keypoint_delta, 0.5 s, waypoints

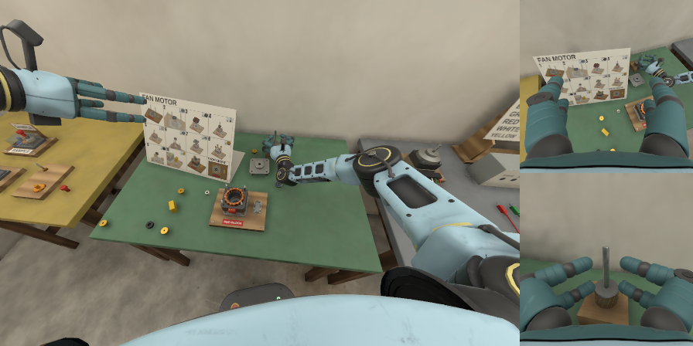R 71 518 599, -15 0 99, 99 0 15, 30, tips 19 -23 109, 19 23 109, -19 23 109, -19 -23 109. L -306 202 344, 35 57 74, 90 0 -43, 112, tips 19 66 131, 19 -66 131, -19 -66 131, -19 66 131. Base. Camera 1442, 0 79 61, 100 0 0

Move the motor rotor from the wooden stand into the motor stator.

R497501526499502500499502500t500500500i500500500m500500500r500500500 L500500500 B500500500
